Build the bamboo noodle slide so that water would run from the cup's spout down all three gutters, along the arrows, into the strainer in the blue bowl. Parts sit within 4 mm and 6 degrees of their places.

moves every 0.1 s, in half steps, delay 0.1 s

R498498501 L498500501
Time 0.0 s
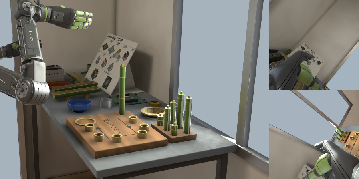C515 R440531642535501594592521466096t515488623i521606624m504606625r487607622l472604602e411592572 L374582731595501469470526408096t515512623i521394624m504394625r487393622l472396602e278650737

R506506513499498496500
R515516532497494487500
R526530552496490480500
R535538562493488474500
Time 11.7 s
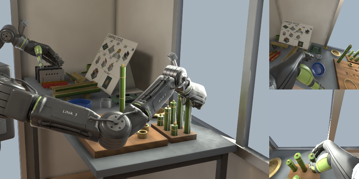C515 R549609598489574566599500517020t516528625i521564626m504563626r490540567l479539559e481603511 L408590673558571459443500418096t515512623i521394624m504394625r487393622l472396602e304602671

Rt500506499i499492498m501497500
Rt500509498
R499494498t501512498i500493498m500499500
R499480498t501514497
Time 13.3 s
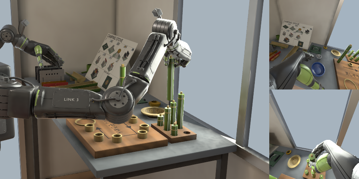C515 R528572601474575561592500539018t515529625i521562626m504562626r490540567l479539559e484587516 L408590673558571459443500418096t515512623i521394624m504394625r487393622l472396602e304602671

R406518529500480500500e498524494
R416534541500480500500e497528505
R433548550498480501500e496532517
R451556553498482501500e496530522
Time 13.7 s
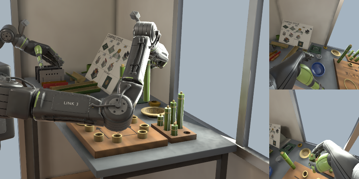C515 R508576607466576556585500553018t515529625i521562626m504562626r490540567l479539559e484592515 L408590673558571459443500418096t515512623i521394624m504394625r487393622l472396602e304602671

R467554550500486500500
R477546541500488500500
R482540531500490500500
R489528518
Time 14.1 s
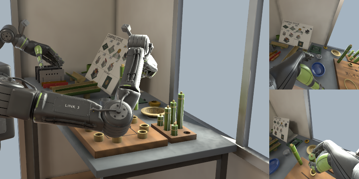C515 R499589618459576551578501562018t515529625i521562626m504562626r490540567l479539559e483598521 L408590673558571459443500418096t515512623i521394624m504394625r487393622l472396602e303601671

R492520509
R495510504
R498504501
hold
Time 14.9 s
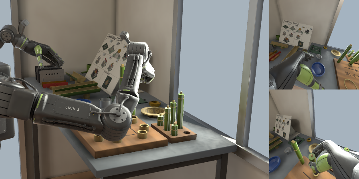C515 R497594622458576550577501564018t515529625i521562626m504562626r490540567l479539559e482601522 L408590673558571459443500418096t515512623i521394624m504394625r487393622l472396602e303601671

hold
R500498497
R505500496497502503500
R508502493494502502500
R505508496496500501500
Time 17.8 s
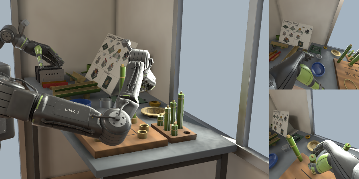C515 R499601621457577547577504564031t515523625i521569626m503569626r490540567l479539559e481604521 L408590673558571459443500418096t515512623i521394624m504394625r487393622l472396602e304602671

R555456484501508502500i502501500
R578466477503512500500m501500500
R591482474504514499500
R597492474504518499500
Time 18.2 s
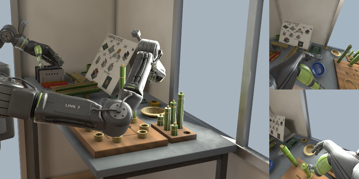C515 R510593619459576550580504560041t515519624i523574625m506575625r490540567l479539559e482598523 L408590673558571459443500418096t515512623i521394624m504394625r487393622l472396602e303601671

R594496474504518499500r500500499
R585500476503516497500
R577502479503514497500
R561508485503512497500
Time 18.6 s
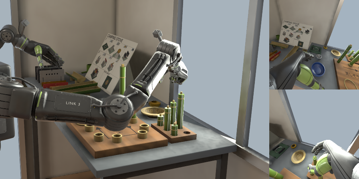C515 R531592613466575557587502549040t515519624i523574625m506574625r490540566l479539559e483594524 L408590673558571459443500418096t515512623i521394624m504394625r487393622l472396602e303601671

R548512488503510497500
R529514491502508499500
R513512494
R505510496
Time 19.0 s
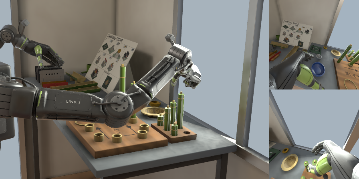C515 R542595611471574561590500543040t515519624i523574625m506574625r490540566l479539559e483593526 L408590673558571459443500418096t515512623i521394624m504394625r487393622l472396602e303601671

R502504499500502500500
hold
hold
hold
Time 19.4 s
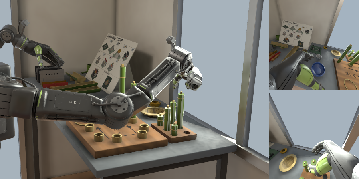C515 R543597611472574561591500542040t515519624i523574625m506574625r490540566l479539559e483593526 L408590673558571459443500418096t515512623i521394624m504394625r487393622l472396602e303601671

R500516497
R500536497
R500546497500498500500
R502544499
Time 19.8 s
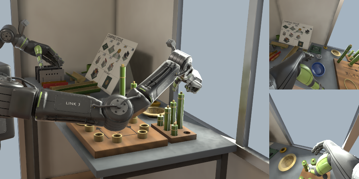C515 R543601611472574561591500542040t515519624i523574625m506574625r490540566l479539559e483596525 L408590673558571459443500418096t515512623i521394624m504394625r487393622l472396602e303601671

R502534499e498514491
R499524498
R497510497
hold
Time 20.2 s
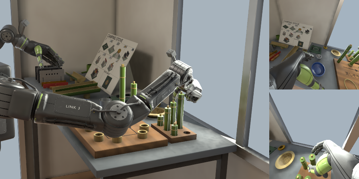C515 R544609611472575560591500542040t515519624i523574625m506574625r490540566l479539559e482599524 L408590673558571459443500418096t515512623i521394624m504394625r487393622l472396602e304602671

hold
Rt500507500i498495500m498495500
Rt501510500i498496500m498496501
Rt501510500m498496501
Ri500496500m499496501
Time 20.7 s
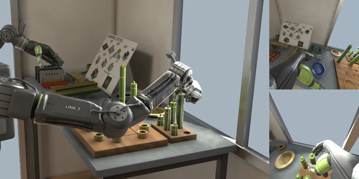C515 R544609610472575560591500542032t516524624i522571625m505571625r490540566l479539559e482600523 L408590673558571459443500418096t515512623i521394624m504394625r487393622l472396602e304602671

Rm500495500
Ri500496500m500494499
Ri499496500m500494499
Ri499496500m500495499
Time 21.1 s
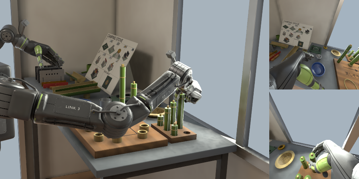C515 R544609610472575560591500542022t516530624i522567625m504566626r490540566l479539559e482600524 L408590673558571459443500418096t515512623i521394624m504394625r487393622l472396602e304602671

Rt499501500i500496500m500494499
Rt499503500i500496500m500494499
Rt499505500i500496500
Rt499507499i500496500m500495499
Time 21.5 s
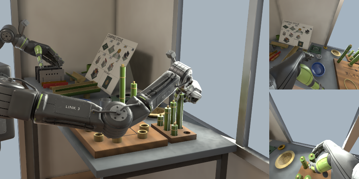C515 R544609611472575560591500542020t516528625i521563626m504561626r490540566l479539559e482600524 L408590673558571459443500418096t515512623i521394624m504394625r487393622l472396602e304602671

R499496498t499509498i500494499
R499480498t499510497i500493498m501496498
R499460498
R499436498502498499500
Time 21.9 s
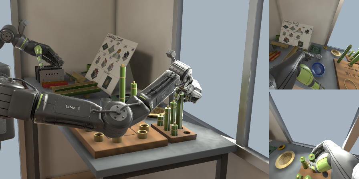C515 R544608611472575560591500542018t515528625i522562626m504560626r490540566l479539559e482599524 L408590673558571459443500418096t515512623i521394624m504394625r487393622l472396602e304602671

R497418497500496500500
R490402495500494500500t499504499i499499499m499501500
R482398492500492500500t500506498i498500499m499502499
R466402485500490500500t500508498i498500499
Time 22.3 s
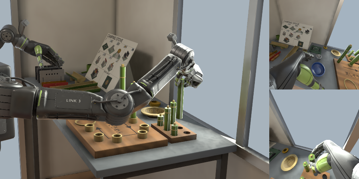C515 R543591610470574560589500545019t515528625i522562626m504561626r490540566l479539559e483589527 L408590673558571459443500418096t515512623i521394624m504394625r487393622l472396602e304602671

R446412478498488501500t501510498i498497499
R430432471498488501500t501510498i500493498m500498499
R417460468500486500500m501495499e503510452
R420510469500486500500
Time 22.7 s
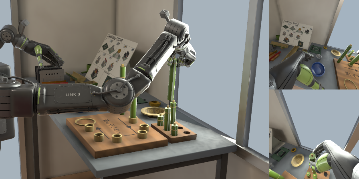C515 R532573606465575557585501552019t514531624i520565626m503563625r490540566l479539559e484582525 L408590673558571459443500418096t515512623i521394624m504394625r487393622l472396602e304602671

R427552471498486501500
R438572477498488501500
R450572482498490501500
R461562486498490501500t499500500i501496500m500498500
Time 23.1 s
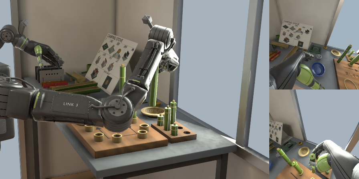C515 R516580600460575553580500560018t515530624i520564626m504562625r490540566l479539559e483593512 L408590673558571459443500418096t515512623i521394624m504394625r487393622l472396602e304602671

R471548488500492500500i501495500m500497500
R481536493i501495500m500496500
R488524495501498502500t501504499i500493498m500495499
R495512497t501507498
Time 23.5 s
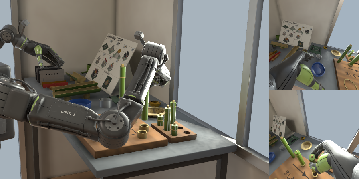C515 R509592598458576550577501564020t514527625i522562626m504561626r490540566l479539559e481601505 L408590673558571459443500418096t515512623i521394624m504394625r487393622l472396602e304602671

R497504497t502511497i499497499m500497498
hold
R499498498
R499498498
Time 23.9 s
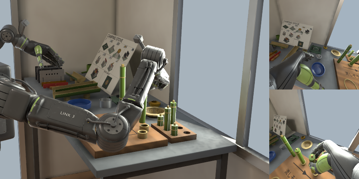C515 R508594598457575550577501564018t514528624i521562626m504560625r490540566l479539559e481602504 L408590673558571459443500418096t515512623i521394624m504394625r487393622l472396602e304602671

hold
hold
R500498500497500497500
R501500502493500495500
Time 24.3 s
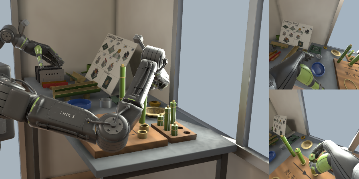C515 R508594598457575550577501564018t515529624i521562626m504560625r490540566l479539559e481602504 L408590673558571459443500418096t515512623i521394624m504394625r487393622l472396602e304602671

R501500502493500495500
R503502500496500495500
R502506499497500497500
R499510498
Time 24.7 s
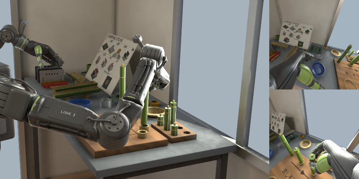C515 R509595598460579547577501564018t515529624i521563626m504560625r490540566l479539559e481601505 L408590673558571459443500418096t515512623i521394624m504394625r487393622l472396602e304602671

R497514500
R499516498
R499510498
hold
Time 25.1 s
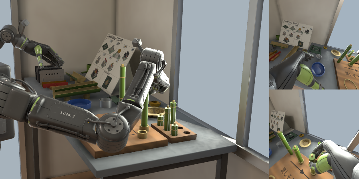C515 R509598598460579546577501564018t515529624i521562626m504560625r490540566l479539559e481602505 L408590673558571459443500418096t515512623i521394624m504394625r487393622l472396602e304602671

hold
R497504497
R497512497
R499516498
R499514498
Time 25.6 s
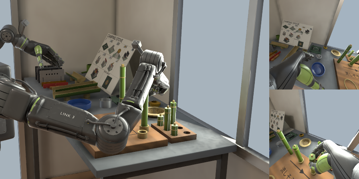C515 R509600598460579547577501564018t515529624i521562626m504560625r490540566l479539559e480604504 L408590673558571459443500418096t515512623i521394624m504394625r487393622l472396602e304602671

R499506498
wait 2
Rt500501500i500499499m500501500
Ri500499500m500501500
Rt500499500i500501500
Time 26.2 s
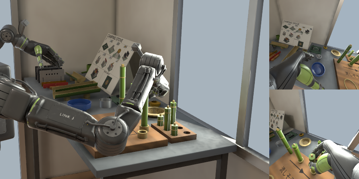C515 R509602598460579547577501564019t515528624i521563626m504561625r490540566l479539559e480604503 L408590673558571459443500418096t515512623i521394624m504394625r487393622l472396602e304602671

R499498498t500497500i499503500m500503500
R502480499t500495500i499505500m499505500
R503458500t500489500i500512499m501512500
R515440505502500499500t500494500i502509499m502510500
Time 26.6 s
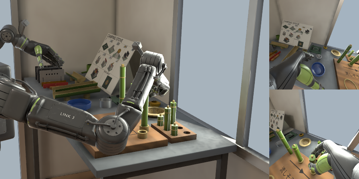C515 R509599598460579547577501564027t515524625i520567626m503565625r490540566l479539559e480604504 L408590673558571459443500418096t515512623i521394624m504394625r487393622l472396602e304602671

R533436511504500499500
R553470518507500499500i502501500
R568512523507500499500m501501500
R562546520507500499500
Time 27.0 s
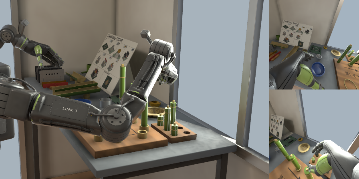C515 R519591602460577549577499564040t515519624i523575625m505574625r490540566l479539559e483598511 L408590673558571459443500418096t515512623i521394624m504394625r487393622l472396602e304602671

R547558515509500498500
R532558509507500499500
R522548507504500499500
R515534505504500499500
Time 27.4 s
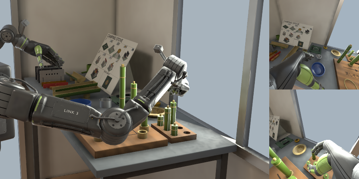C515 R528603605460575553576495564040t515519625i523574626m506574625r490540566l479539559e482602516 L408590673558571459443500418096t515512623i521394624m504394625r487393622l472396602e304602671

R510520502
R504510499
R500500500
hold
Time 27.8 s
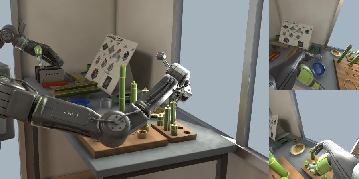C515 R531608606461574554576494564040t515519625i523574626m506574625r490540566l479539559e481605517 L408590673558571459443500418096t515512623i521394624m504394625r487393622l472396602e304602671

R499498498
hold
hold
R499502498
R502518496
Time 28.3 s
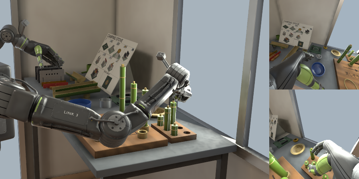C515 R531608606461574554576494564040t515519625i523574626m506574625r490540566l479539559e481605517 L408590673558571459443500418096t515512623i521394624m504394625r487393622l472396602e304602671

R503534495
R505544496
R502544499
R499536498e495512491
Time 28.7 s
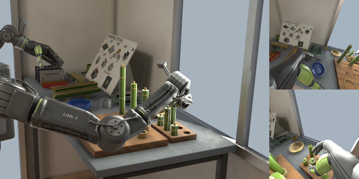C515 R532616605461574554577494564040t515519625i523574626m506574625r490540566l479539559e480608517 L408590673558571459443500418096t515512623i521394624m504394625r487393622l472396602e304602671

R499522498
R499512498
hold
R499498498
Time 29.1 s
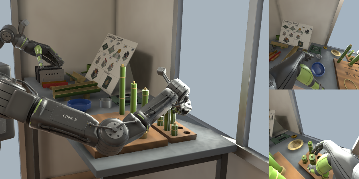C515 R531621605461574554577494564040t515519625i523574626m506574625r490540566l479539559e479610515 L408590673558571459443500418096t515512623i521394624m504394625r487393622l472396602e304602671

hold
Rt501508500i498495500m498495500
Rt501511500i499496501m498496501
Ri499496501m498496501
Ri500496501m499496501
Ri499494500m500495500
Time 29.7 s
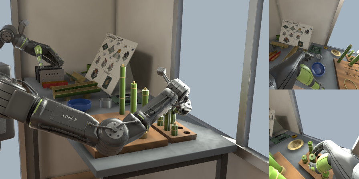C515 R531621605461574554577494564027t516528625i522571626m504570626r490540566l479539559e479610515 L408590673558571459443500418096t515512623i521394624m504394625r487393622l472396602e304602671

Ri499493499m500494500
Ri499493499m500494499
Ri500492498
Rt500502500i500491498m500496499
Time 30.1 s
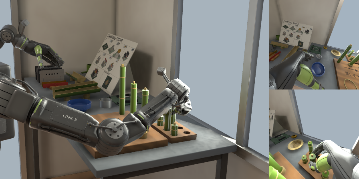C515 R531621605461574554577494564020t516529625i521564626m504564626r490540566l479539559e479610515 L408590673558571459443500418096t515512623i521394624m504394625r487393622l472396602e304602671

Rt500504499i500492498m501495499
Rt500507498i500492497m501495498
Rt500509498i499494498
Rt501512497i499496498
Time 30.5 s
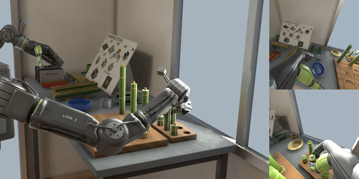C515 R531621605461574554577494564019t516526625i521560625m504560625r490540566l479539559e479610515 L408590673558571459443500418096t515512623i521394624m504394625r487393622l472396602e304602671

R499494498
R500480497
R500460494
R505438488
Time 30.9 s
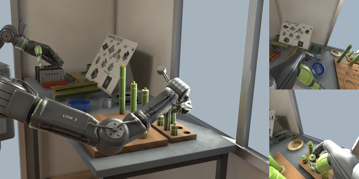C515 R532619605461574554577494564018t516528625i521561625m504560625r490540566l479539559e480609515 L408590673558571459443500418096t515512623i521394624m504394625r487393622l472396602e304602671

R507426478
R499422462
R483430446
R453458440500502503500
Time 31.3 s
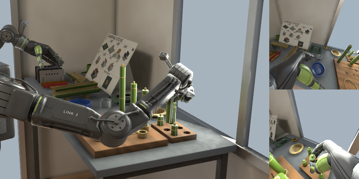C515 R532605601461574554577494564018t516528625i521561625m504561625r490540566l479539559e482603514 L408590673558571459443500418096t515512623i521394624m504394625r487393622l472396602e304602671

R426490442
R420508450
R427514458
R439516466e475506432
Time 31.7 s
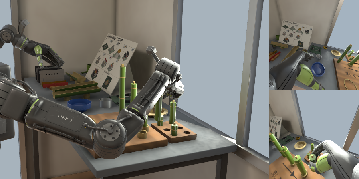C515 R519600588461574554577495563018t516528625i521561625m504561625r490540566l479539559e478606497 L408590673558571459443500418096t515512623i521394624m504394625r487393622l472396602e304602671

R451516474e479500445
R466512482498498501500e486500465
R478510490e490498477
R489506494e494500487
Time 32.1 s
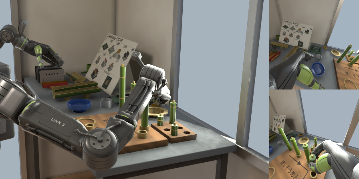C515 R508604583460575554577495564018t516528625i521561625m504561625r490540566l479539559e474606485 L408590673558571459443500418096t515512623i521394624m504394625r487393622l472396602e304602671

R495504497
hold
R499498498
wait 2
R499500498497500500500
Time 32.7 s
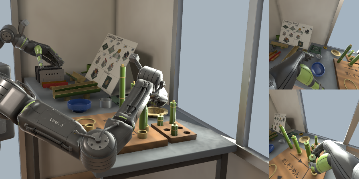C515 R507605582460575553577496564018t516528625i521561625m504561625r490540566l479539559e473606483 L408590673558571459443500418096t515512623i521394624m504394625r487393622l472396602e304602671

R498502501495500497500
R498502501495502497500
R498502501495502497500
R497506500496500498500
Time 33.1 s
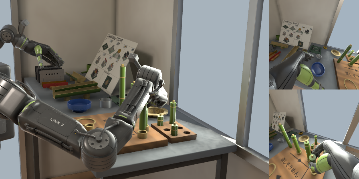C515 R507606582461577551577496564018t516528625i521561625m504561625r490540566l479539559e473606484 L408590673558571459443500418096t515512623i521394624m504394625r487393622l472396602e304602671

R497512500
R500516500
R500516500
R499510498
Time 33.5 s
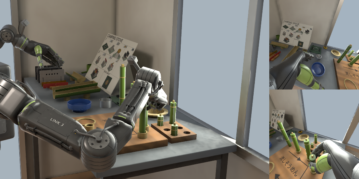C515 R506608582462578550577497564018t516528625i521561625m504561625r490540566l479539559e473606484 L408590673558571459443500418096t515512623i521394624m504394625r487393622l472396602e304602671

hold
hold
hold
R500504500
R500512500
